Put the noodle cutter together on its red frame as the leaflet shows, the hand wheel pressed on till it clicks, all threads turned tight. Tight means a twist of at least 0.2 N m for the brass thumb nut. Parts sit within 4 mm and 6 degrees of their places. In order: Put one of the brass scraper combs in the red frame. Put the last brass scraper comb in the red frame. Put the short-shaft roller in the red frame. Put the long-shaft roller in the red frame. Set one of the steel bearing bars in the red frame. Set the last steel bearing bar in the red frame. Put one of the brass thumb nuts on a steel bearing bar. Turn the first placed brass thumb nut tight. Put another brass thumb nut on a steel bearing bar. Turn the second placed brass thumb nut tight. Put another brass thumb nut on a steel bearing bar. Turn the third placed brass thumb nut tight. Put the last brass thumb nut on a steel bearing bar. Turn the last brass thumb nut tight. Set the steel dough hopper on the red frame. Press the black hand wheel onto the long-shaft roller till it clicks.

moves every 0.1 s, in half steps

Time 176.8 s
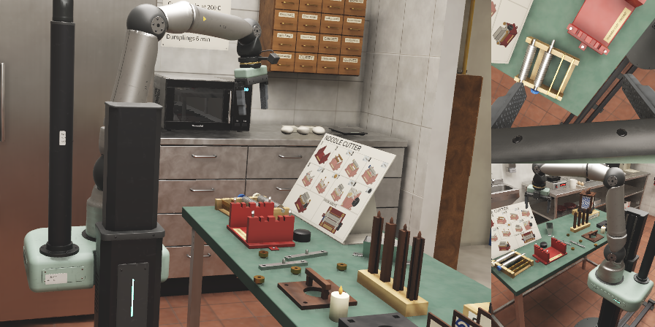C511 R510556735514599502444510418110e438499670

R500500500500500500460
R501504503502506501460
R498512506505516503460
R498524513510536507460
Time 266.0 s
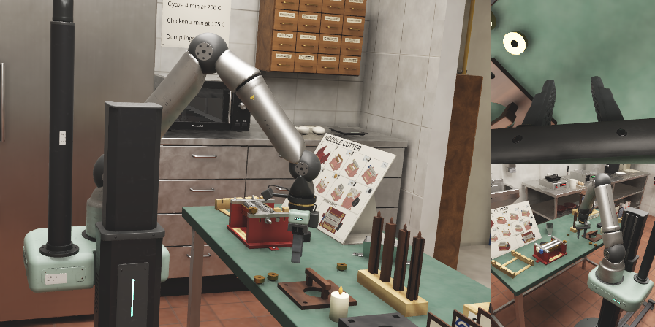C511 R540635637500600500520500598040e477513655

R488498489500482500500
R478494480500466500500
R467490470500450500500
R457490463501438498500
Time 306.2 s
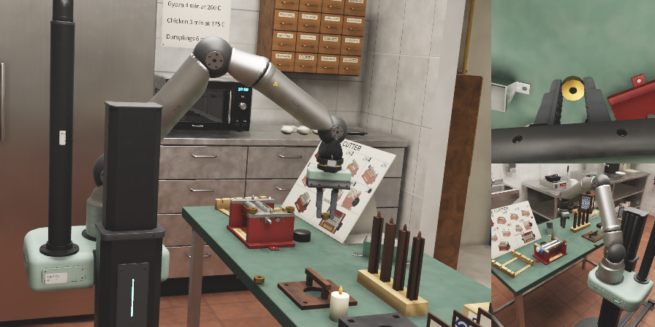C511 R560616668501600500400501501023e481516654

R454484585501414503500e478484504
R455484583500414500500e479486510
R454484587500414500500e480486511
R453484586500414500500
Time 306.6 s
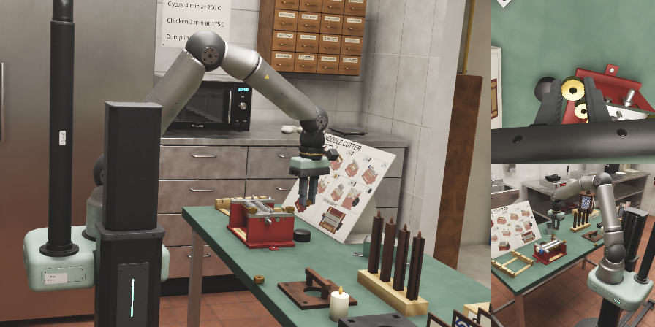C511 R548612690500600500426500432023e476512655

R454484585500414500500
R454484585502414501500
R454484585502414501500
R454486585500414500500
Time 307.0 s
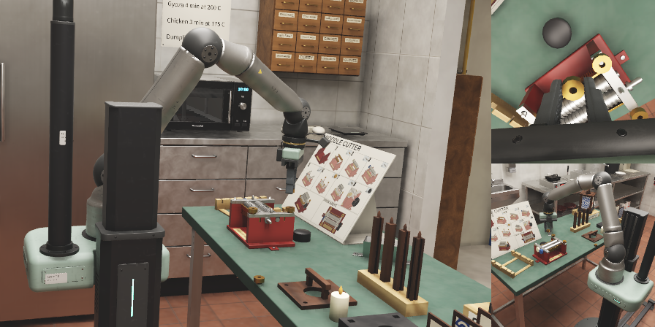C511 R539609706500600500477500403023e473510659

R454490585500414500500
R455496583500414500500e514510512
R457510580500420500500
R461524570500430500500
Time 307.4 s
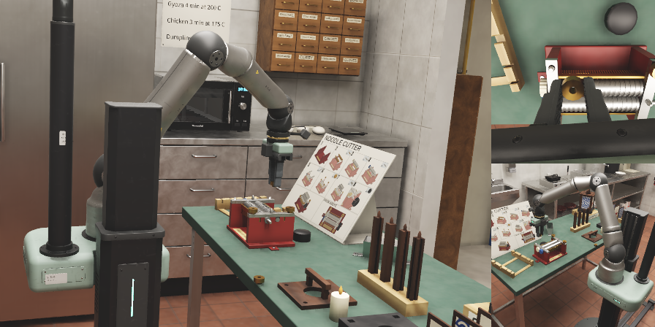C511 R528609727500600499547499411023e476512662

R475530546500454500500
R489528519502480501500
R497516505502494501500
hold
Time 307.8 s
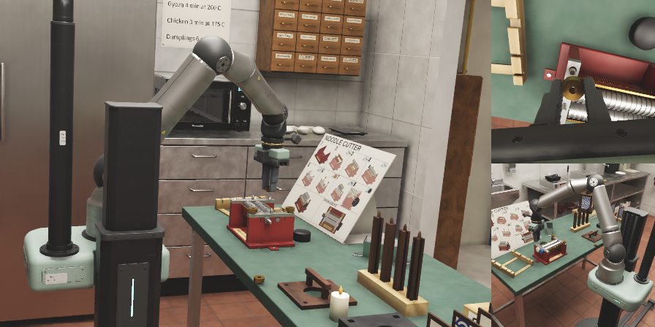C511 R526614731500600500560500420023e480515664

R500500500
hold
hold
R503500502
R507502505
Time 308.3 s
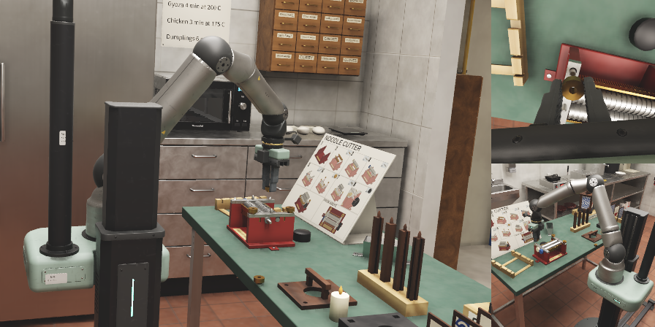C511 R526614731500600500560500420023e480515665

R507504505501500498500
R505506503
hold
R502504501
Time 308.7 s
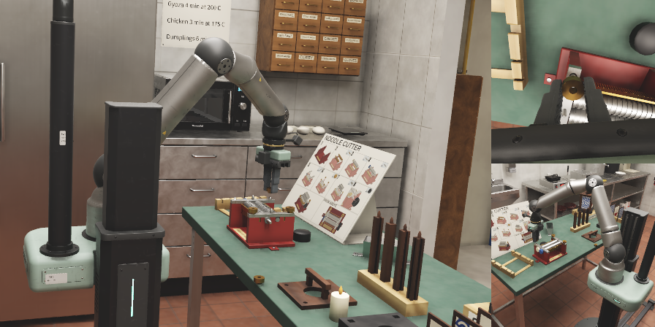C511 R527615732501600500560500420023e481516665

R500506500
R500510500
R500512500
R500512500
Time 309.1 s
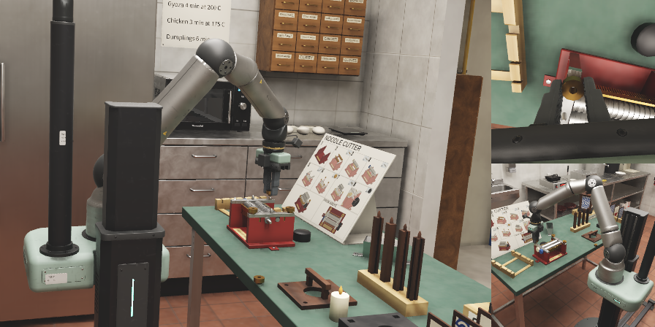C511 R527617732501600500560500420023e482517665

R500510500
R500510500
R501510498
R500500500
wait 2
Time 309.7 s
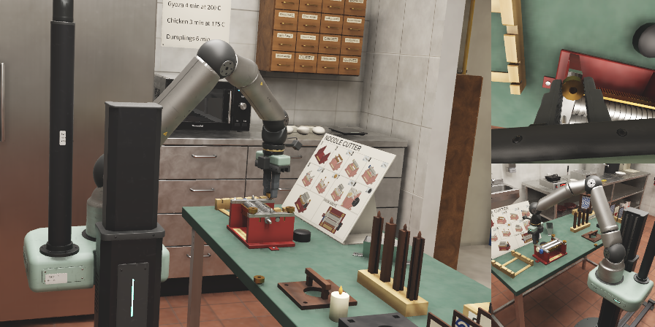C511 R527619732501600500560500420023e482517666

hold
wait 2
R501500498500550500500
R501500498500600500500
R500500500500614500500
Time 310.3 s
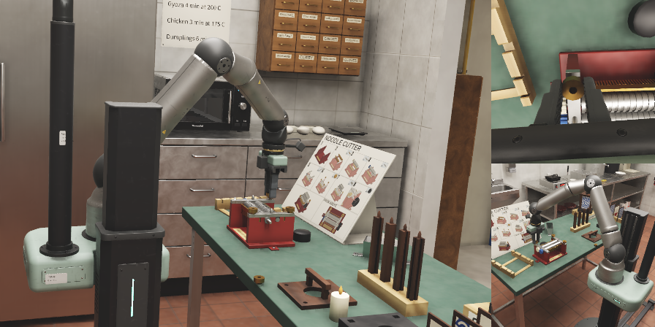C511 R527619732501600500526500404023e480516669

R500500500500614500500
R500500500500616500500
R500500500500616500500
R501500498500616500500e486496520
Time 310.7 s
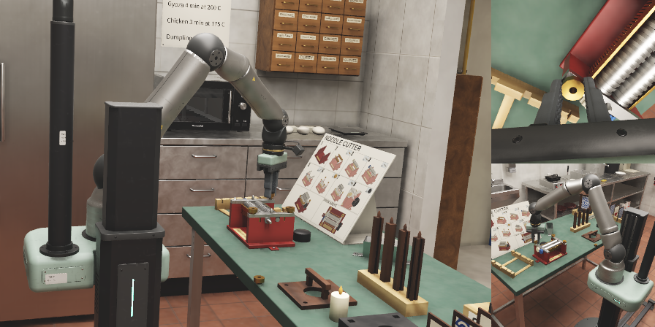C511 R527619732500600500441500419023e474513675

R501500498500614500500
R501500498500616500500
R501500498500616500500
R501500498500614500500
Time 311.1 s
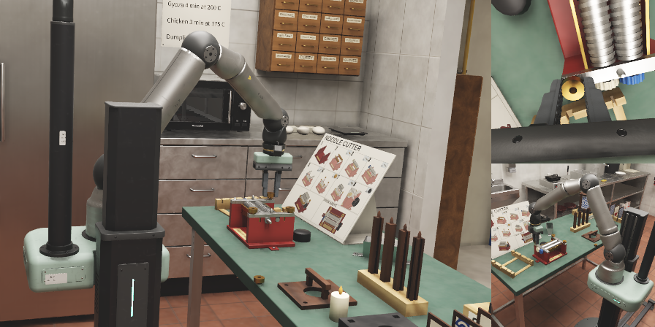C511 R527619732500600500400500494023e471512680

R501500498500616500500
R501500498500616500500
R501500498500616500500
R501500498500616500500e490500515
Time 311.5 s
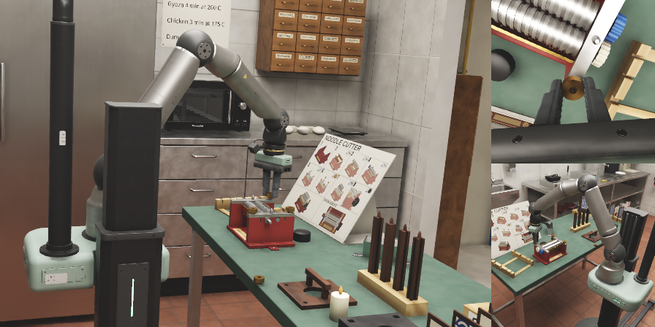C511 R527619732500600500433500574023e467512685

R501500498500614500500
R501500498500614500500
R501500498500616500500
R501500498500616500500
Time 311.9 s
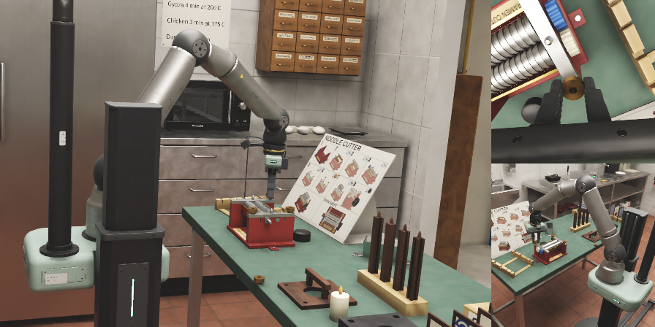C511 R527619732500600500515500599023e464512689

R501500498500616500500
R501500498500614500500
R501500498500614500500e487500518
R501500498500616500500
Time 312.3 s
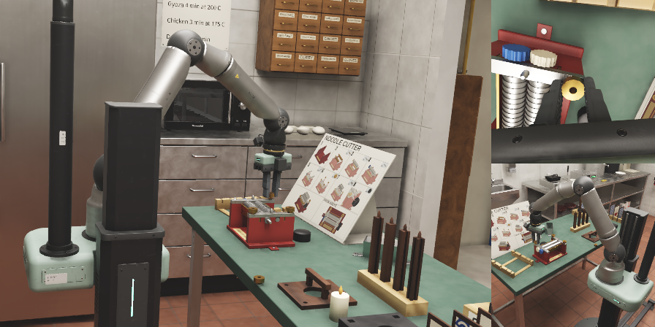C511 R527619732500600501580500560023e461512694

R501500498500616500500
R501500498500616500500
R501500498500616500500
R500500500500616500500e484506523
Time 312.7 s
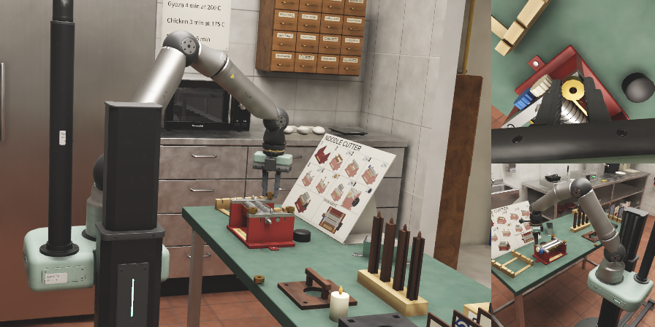C511 R527619732500600501593500464023e457513700

R500500500500606500500
R501500498500566500500
hold
hold
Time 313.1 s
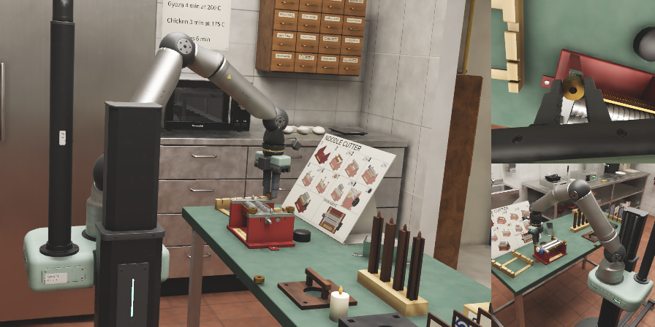C511 R527619732501600501563500423023e454514703

hold
R501500498499452502512
R501500498497404501500
R500500500500388500500
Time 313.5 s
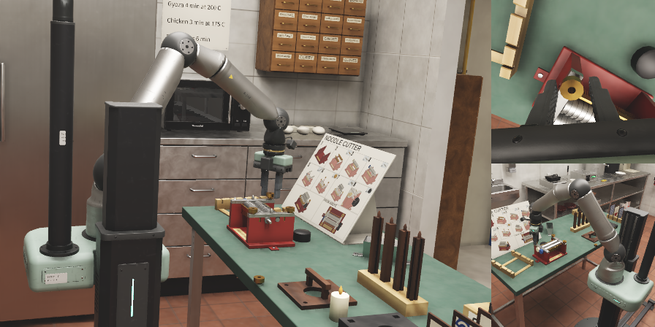C511 R527619732500600500586500450035e456513701

R499500502500386500500
R500500500500388500500e518494471
R499500502500388500500
R500500500500388500500
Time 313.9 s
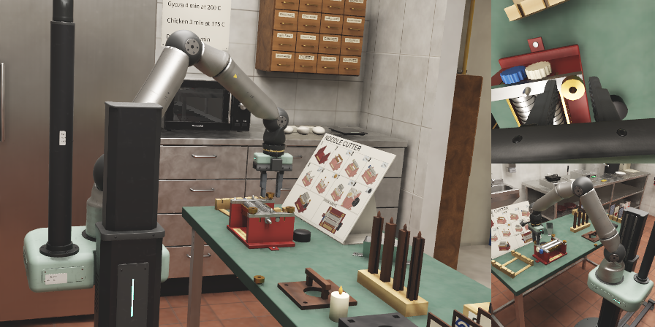C511 R527619732500600500594500534035e460512695

R500500500500388500500
R500500500500390500500
R500500500500390500500
R502500501500388500500e520498475
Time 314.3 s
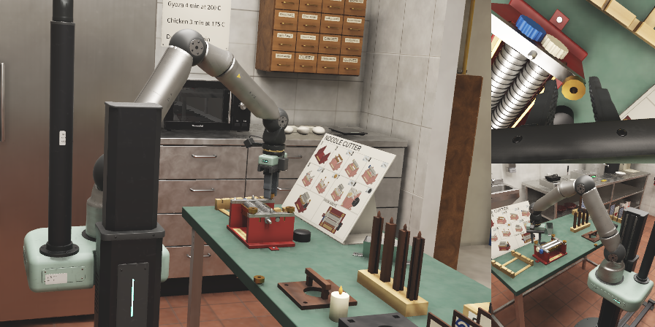C511 R527619732501600500536500593035e463512691

R500500500500388500500
R500500500500388500500
R499500502500388500500
R500500500500388500500
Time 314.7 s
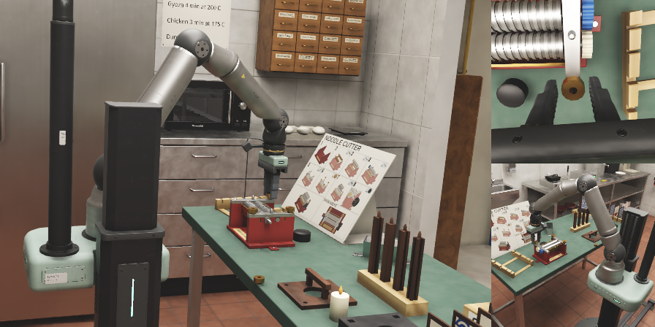C511 R527619732500600501462500592035e466511686

R500500500500388500500
R500500500500388500500e520504475
R500500500500390500500
R500500500500390500500
